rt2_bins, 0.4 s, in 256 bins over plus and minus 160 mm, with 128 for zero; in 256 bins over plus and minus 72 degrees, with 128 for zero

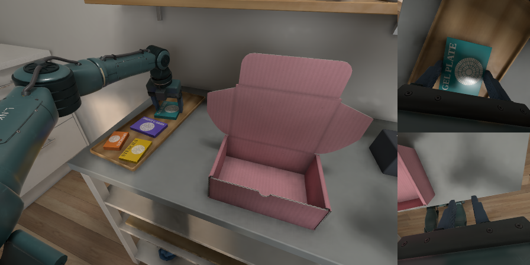R 380 -236 962, -1 -1 -100, 3 -100 1, 32. L 653 370 842, 24 4 -97, 19 -98 1, 84. Base. Head 22 38. Camera 110 32 1214, 73 29 -62, 37 -93 0

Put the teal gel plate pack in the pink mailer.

0 128 128 128 128 128 128 180 128 128 157 128 128 128 65 128 128 128 128 128
